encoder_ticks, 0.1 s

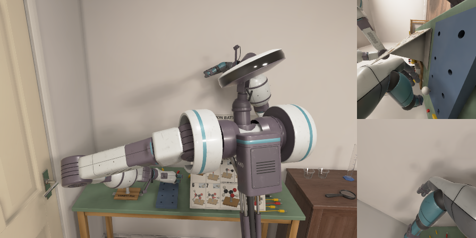R joints 80 25 -14 127 55 -100 105, 619 -55 710, 24 89 -38, 94 -31 -13, 119, tips 21 -14 152, 30 130 154, 6 130 155. L joints 59 68 -82 113 -20 19 8, 551 161 75, 72 -44 -54, 44 89 -15, 38, tips 21 -29 153, 34 -87 154, 9 -87 154. Torso joints 521. Base. Camera -762 471 926, 92 -24 -32, -25 -97 1
2959,2329,1892,3494,2675,911,3246,119,21,-14,152,30,130,154,6,130,155,2722,2827,1118,3338,1823,2263,2138,38,21,-29,153,34,-87,154,9,-87,154,521,0,0,2048

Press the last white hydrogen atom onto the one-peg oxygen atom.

2959,2328,1892,3494,2675,911,3246,119,21,-14,152,30,130,154,6,130,155,2724,2813,1111,3324,1817,2258,2142,38,22,-29,153,34,-87,154,9,-87,155,521,0,0,2048
